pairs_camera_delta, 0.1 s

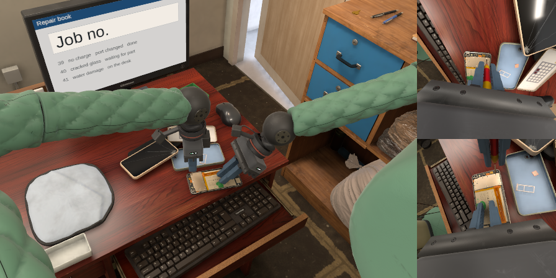R 40 104 1029, -68 62 38, -26 -69 67, 13. L -44 69 1010, -2 70 71, -10 -71 70, 13. Base. Camera 824, 4 -70 -71

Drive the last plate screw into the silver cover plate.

R: position x=+0 y=+5 z=+4 rotation rx=-0.1 ry=+0.5 rz=-0.6 | L: position x=-1 y=+3 z=+3 rotation rx=-1.2 ry=+20.0 rz=+20.3 grip=-13 | base forward=+0 left=+0 turn_left=+0.0
